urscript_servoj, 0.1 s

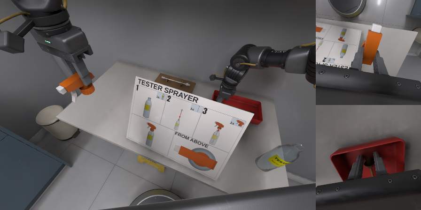R joints 97 40 -123 77 -60 11 -113, 586 -400 22, 3 3 -100, 88 -48 1, 26. L joints 142 24 -110 115 -71 44 146, 423 165 366, 0 0 -100, 56 83 0, 23. Torso joints 760. Base. Camera 126 -8 591, 63 -6 -77, -10 -100 0
servoj([1.6877, 0.7037, -2.1473, 1.3523, -1.0554, 0.2007, -1.9666]) # right
rq_move(194) # right
servoj([2.4861, 0.4128, -1.9271, 2.0148, -1.2407, 0.7663, 2.5518]) # left
rq_move(201) # left
set_torso([0.760])
set_base([0.000, 0.000, 0.0000])

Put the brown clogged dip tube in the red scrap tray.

rq_move(225) # left
set_base([0.000, 0.000, 0.0003])
